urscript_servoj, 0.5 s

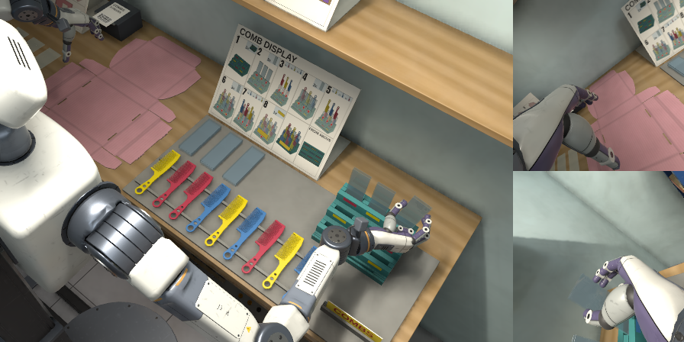R joints 10 48 -20 81 135 43 17, 637 -556 199, 100 0 0, 0 -99 -13, 47, tips 16 13 125, 24 75 125, 6 75 125, -10 43 55, -22 42 51. L joints 84 91 -85 124 67 -59 40, 468 391 294, 0 0 -100, -100 0 0, 96, tips 15 12 123, 21 -106 124, 4 -106 125, -13 -107 122, -28 -104 102. Torso joints 795. Camera -146 -618 1272, 48 33 -81, 61 -79 4
servoj([0.1806, 0.8351, -0.3539, 1.4162, 2.3480, 0.7576, 0.2919]) # right
rq_move(131) # right
set_thumb([0.016, 0.013, 0.125]) # right
set_index([0.024, 0.075, 0.125]) # right
set_middle([0.006, 0.075, 0.125]) # right
set_ring([-0.010, 0.043, 0.055]) # right
set_little([-0.022, 0.042, 0.051]) # right
servoj([1.4608, 1.5847, -1.4834, 2.1660, 1.1625, -1.0261, 0.6978]) # left
rq_move(0) # left
set_thumb([0.015, 0.012, 0.123]) # left
set_index([0.021, -0.106, 0.124]) # left
set_middle([0.004, -0.106, 0.125]) # left
set_ring([-0.013, -0.107, 0.122]) # left
set_little([-0.028, -0.104, 0.102]) # left
set_torso([0.795])

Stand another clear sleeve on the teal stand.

servoj([0.1887, 0.7949, -0.3767, 1.3794, 2.2172, 0.7871, 0.3167]) # right
rq_move(170) # right
set_thumb([0.014, 0.028, 0.123]) # right
set_index([0.024, 0.068, 0.124]) # right
set_middle([0.006, 0.069, 0.124]) # right
set_ring([-0.011, 0.042, 0.056]) # right
set_little([-0.022, 0.042, 0.050]) # right
